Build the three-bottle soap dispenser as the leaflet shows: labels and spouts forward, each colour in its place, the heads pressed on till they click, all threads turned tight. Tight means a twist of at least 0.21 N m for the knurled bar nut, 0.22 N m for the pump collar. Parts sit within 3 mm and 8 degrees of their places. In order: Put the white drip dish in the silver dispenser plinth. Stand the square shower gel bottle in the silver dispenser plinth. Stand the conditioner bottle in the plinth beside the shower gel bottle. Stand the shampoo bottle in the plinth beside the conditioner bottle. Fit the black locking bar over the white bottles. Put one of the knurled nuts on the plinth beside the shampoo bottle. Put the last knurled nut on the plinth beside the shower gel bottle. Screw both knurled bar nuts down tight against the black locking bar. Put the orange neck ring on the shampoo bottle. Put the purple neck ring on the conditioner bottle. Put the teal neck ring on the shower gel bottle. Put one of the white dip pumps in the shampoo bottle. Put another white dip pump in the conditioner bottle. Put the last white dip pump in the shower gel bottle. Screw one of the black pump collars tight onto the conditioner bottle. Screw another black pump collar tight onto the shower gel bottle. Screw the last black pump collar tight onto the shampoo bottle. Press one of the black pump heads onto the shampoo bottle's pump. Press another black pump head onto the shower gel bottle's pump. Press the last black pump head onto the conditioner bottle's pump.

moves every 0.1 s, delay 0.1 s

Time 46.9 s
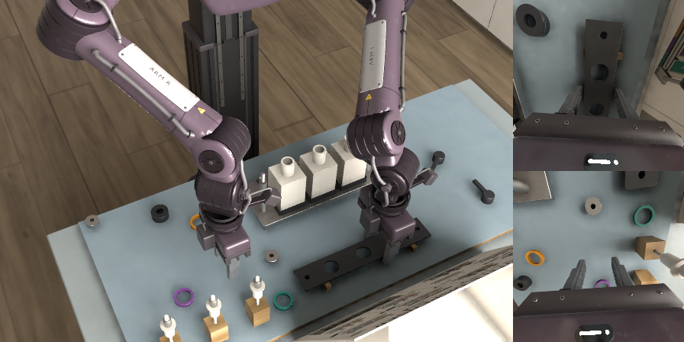C548 R485752426500600500544500410045e432645464 L556761440500600500544500410048e556664513

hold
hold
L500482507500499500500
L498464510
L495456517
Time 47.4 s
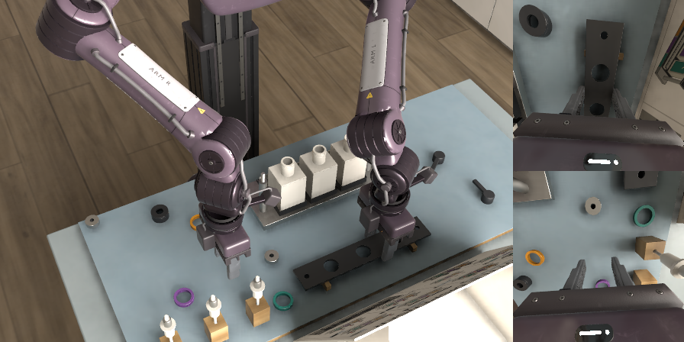C548 R485753426500600500544500410045e432645464 L556756441501600500544500410047e562658513

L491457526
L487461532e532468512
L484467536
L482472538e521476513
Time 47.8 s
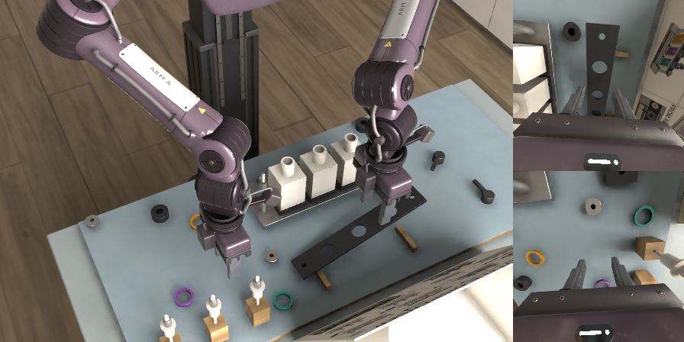C548 R486752426500600500544500410045e432645464 L551738452500600500544499410037e579643519

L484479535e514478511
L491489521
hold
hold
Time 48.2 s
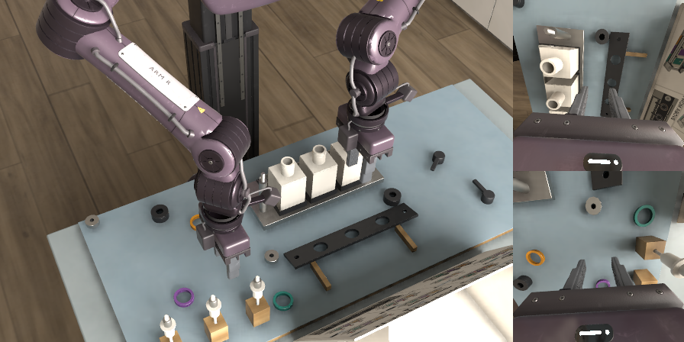C548 R485752427500600500544500410045e432645464 L546731463500600500544500410035e583637522

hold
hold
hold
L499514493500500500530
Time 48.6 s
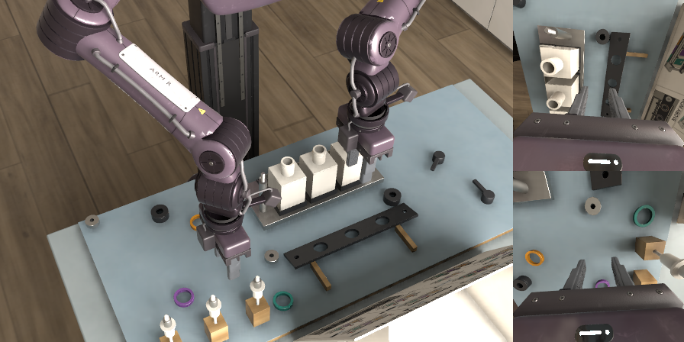C548 R485752426500600500544500410045e432645464 L546731462500600500544500410035e583637522

L499531483
L498540479
L498540478499500500500
L498538482
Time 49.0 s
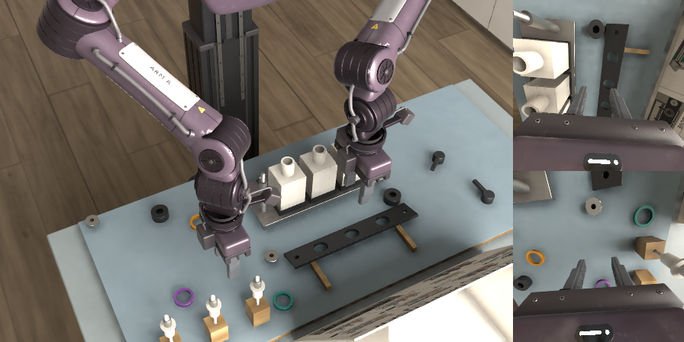C548 R485752426500600500544500410045e432645464 L545745455500600501544501410054e573648516

L498534487
L499527493
L500522498
L501517501
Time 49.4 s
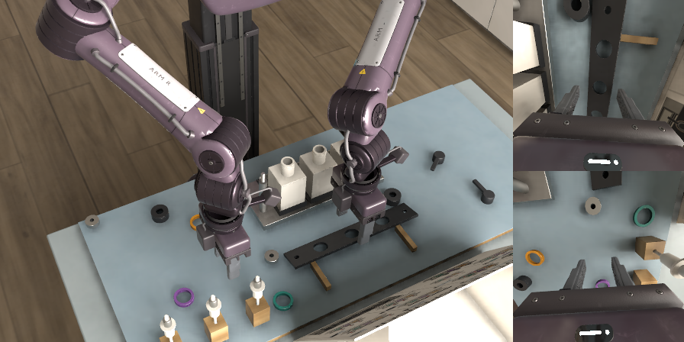C548 R485752426500600500544500410045e432645464 L545759449500600501544500410065e565658514

L501513502
L501507502
hold
hold
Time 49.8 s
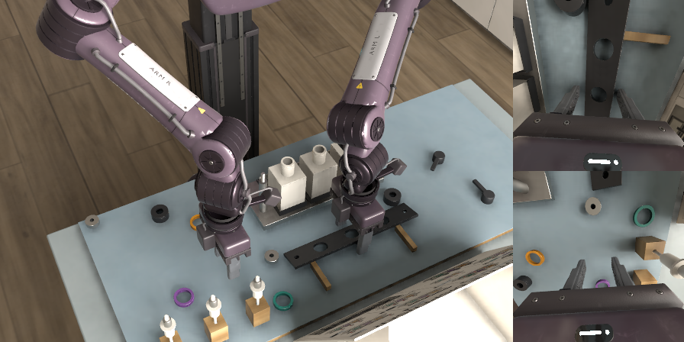C548 R485752426500600500544500410045e432645464 L545764449500600500544500410065e564661514

L500499502500500500470
hold
hold
hold
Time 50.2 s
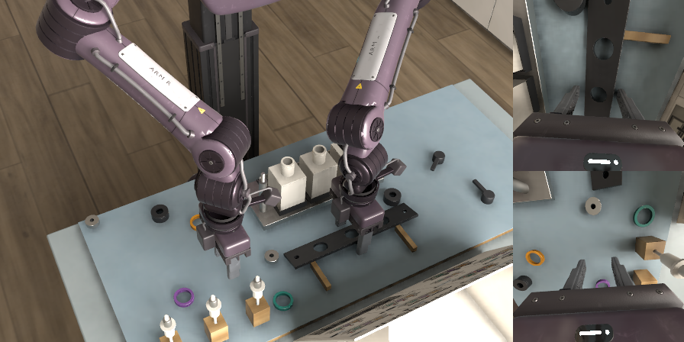C548 R485752426500600500544500410045e432645464 L545764449500600500544500410051e564661514

hold
hold
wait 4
L501499501
hold
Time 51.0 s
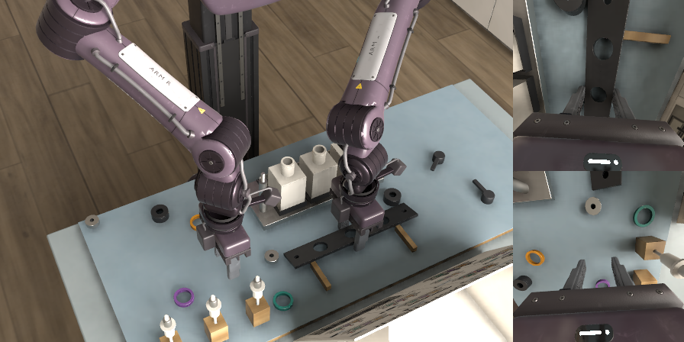C548 R485752426500600500544500410045e432645464 L545764449500600500544500410046e564661514

hold
hold
L502497500
L503496497
L506495492
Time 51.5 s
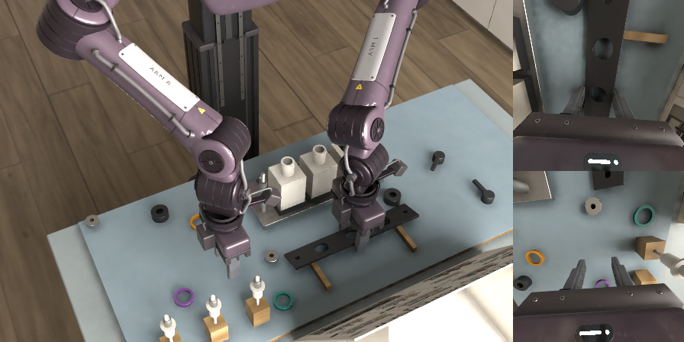C548 R485752426500600500544500410045e432645464 L545763447500600500544500410046e563661513

L508494488
L508493487
L506494490499500500511
L504496495
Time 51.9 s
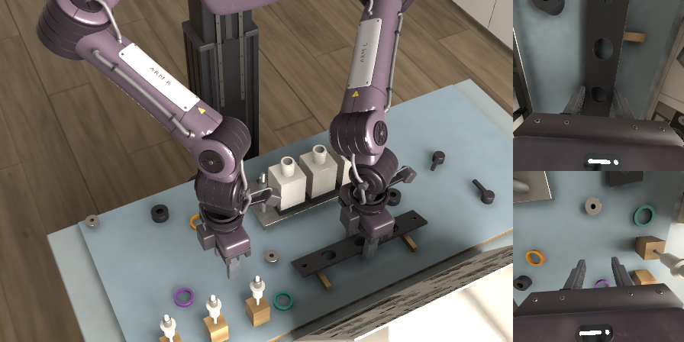C548 R485752426500600500544500410045e432645464 L548761441500600500544500410046e553664513

hold
hold
hold
hold
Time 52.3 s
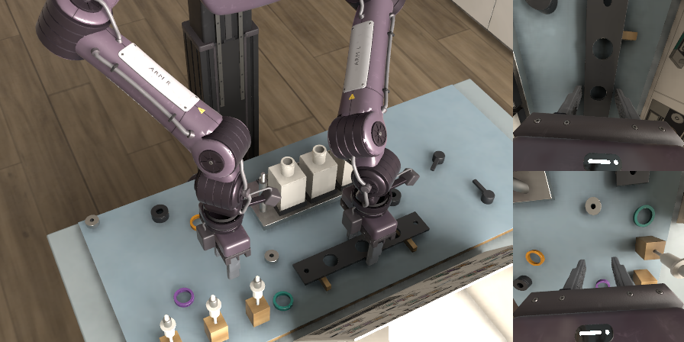C548 R485752426500600500544500410045e432645464 L549761440500600500544500410057e552665513

hold
hold
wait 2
L501498506
hold
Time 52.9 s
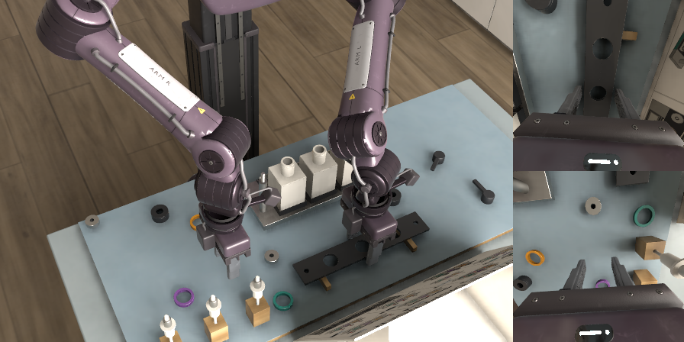C548 R485752426500600500544500410045e432645464 L548761440500600500544500410057e552665513

L501498505
hold
hold
hold
L500500504501501500479
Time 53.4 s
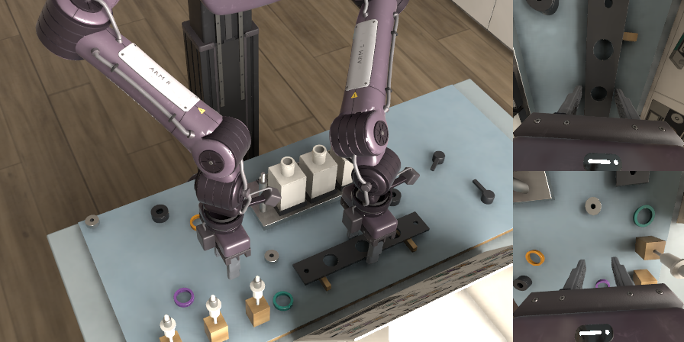C548 R485752426500600500544500410045e432645464 L549761440500600500544500410057e553664513

Le490505500
hold
hold
hold
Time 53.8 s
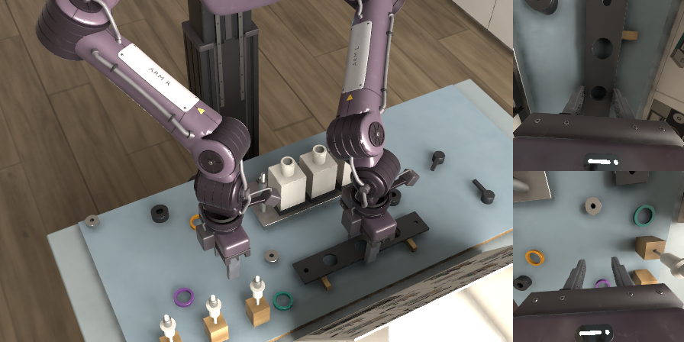C548 R485752426500600500544500410045e432645464 L548761440500600501543501410047e551665513

hold
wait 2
L500490505
L499480507
L497470514
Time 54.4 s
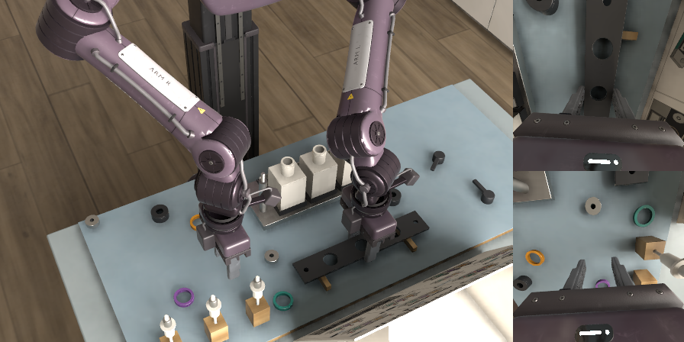C548 R485752426500600500544500410045e432645464 L548759441500600501544500410047e555661512

L493462522
L488458528
L484459534
L482462537e524471511
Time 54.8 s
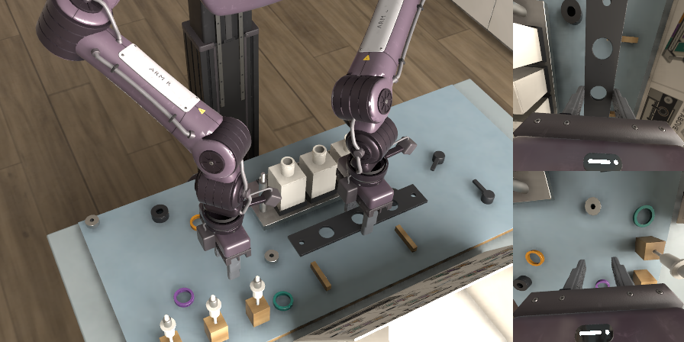C548 R486752426500600500544500410045e432645464 L544742449500600500544500410047e572646516

L481464538500500500500e518467512
L480467539e512466512
L480470541e508470512
L481477541e507480510
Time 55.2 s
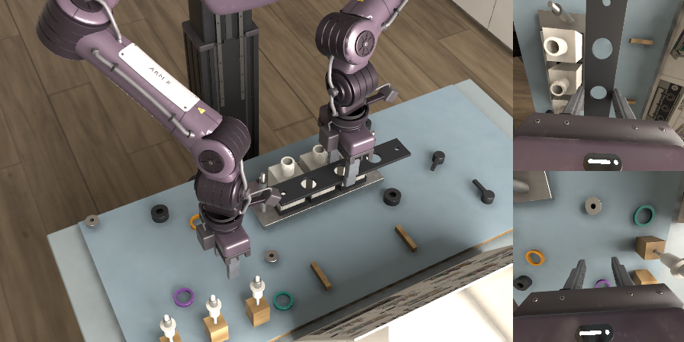C548 R485752426500600500544500410045e432645464 L536727465501600499543499410047e580631522

L482488538e504486507
L488504525e498492502
L495517512e496503497
L499514504e498507496
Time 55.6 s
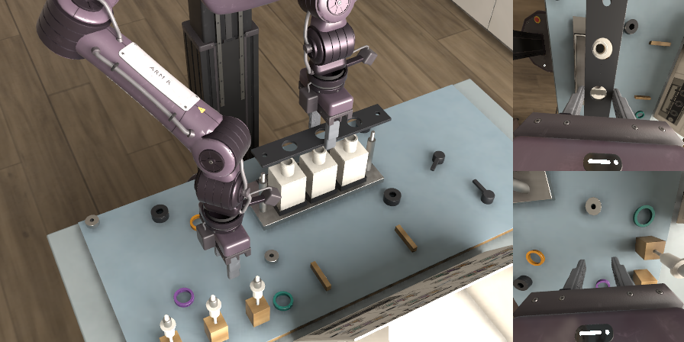C548 R485752427500600500544500410045e432645464 L529725478501600499543499410047e581628524

Le499503498
hold
hold
L500499502
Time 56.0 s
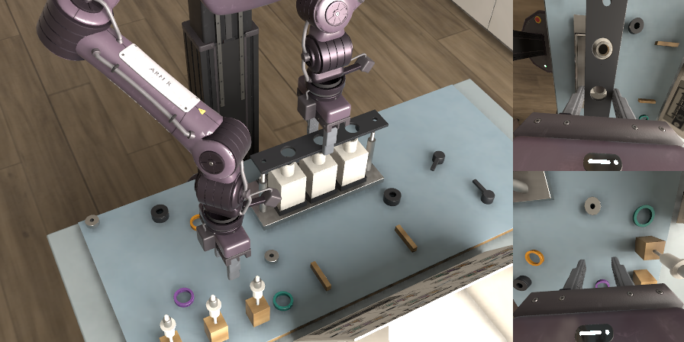C548 R485753426500600500544500410045e432645464 L529727478501600500544500410047e581628524

hold
L500500500
L500500499
L500500499
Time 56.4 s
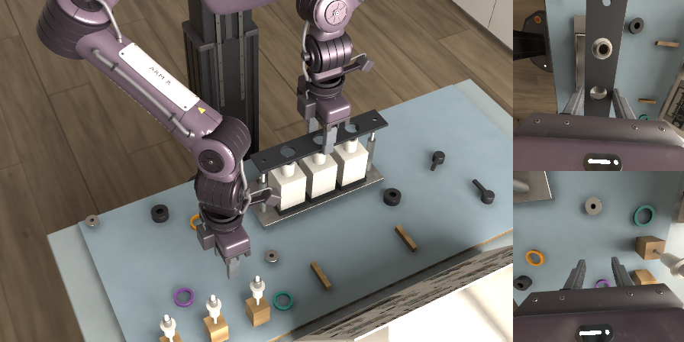C548 R485752426500600500544500410045e432645464 L529728478501600500543500410047e580629523

hold
hold
L501503502
L501507501
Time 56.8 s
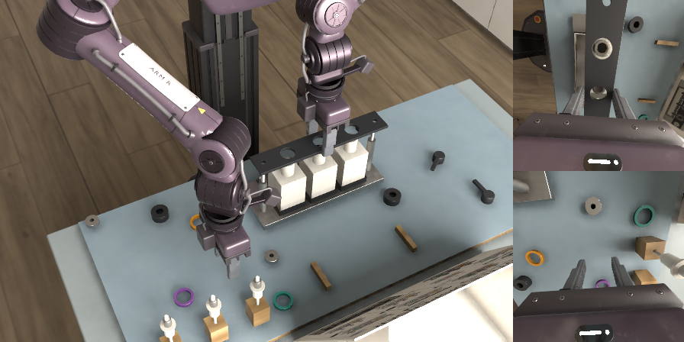C548 R485752426500600500544500410045e432645464 L529728477500600500543500410047e580629523

L500507501
L500506501
L500507502
L501508502
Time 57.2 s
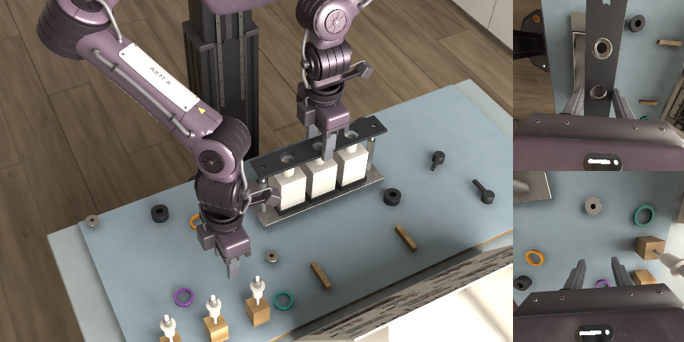C548 R485752426500600500544500410045e432645464 L529731477500600500544500410047e580631522

L501511502
L501513501
L500512501
L500510502
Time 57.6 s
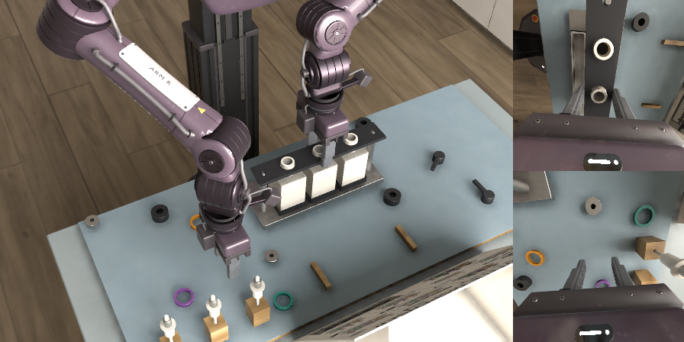C548 R485752426500600500544500410045e432645464 L529737477501600500544500410047e579635521

L500505502
hold
L501501502
hold
L500499501
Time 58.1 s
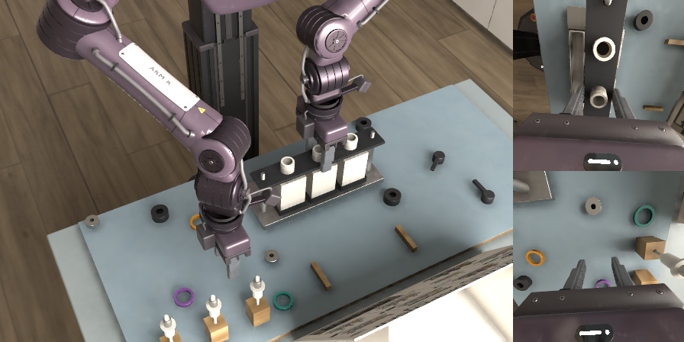C548 R485752426500600500544500410045e432645464 L529739477500600500544500410047e580635521

hold
hold
hold
L501499502500500500513
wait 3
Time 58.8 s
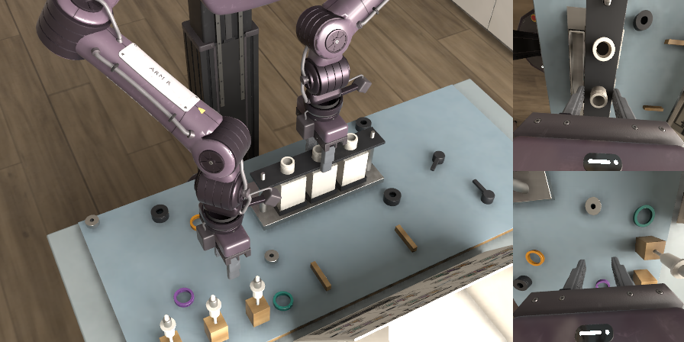C548 R485752426500600500544500410045e432645464 L529739477501600500543500410047e579635521

hold
hold
R501499502500499500500
R513495508500491500500 L501485502
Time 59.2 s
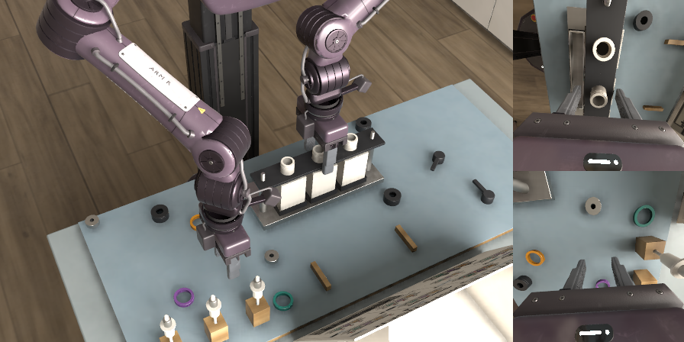C548 R485752426500600500545500411045e432645464 L529739477501600500544500410060e579635521

R529491515500480500500 L502468503
R538488520499473500500 L514462508
R540489522499471500500 L528466516
R532499518500477500500 L538475521e530483527
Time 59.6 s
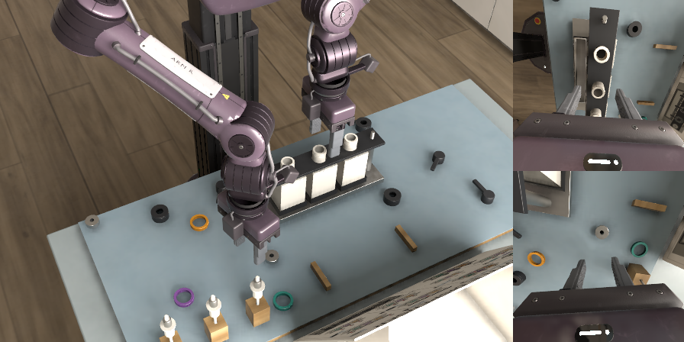C548 R500748433501600500574499433045e442641463 L535724480501600500543499410060e586627527

R521510512500485500500 L542483522e531487530
R509511506500492500500 L544488522e531492532
L543491523e530495533
L544493524e528497535
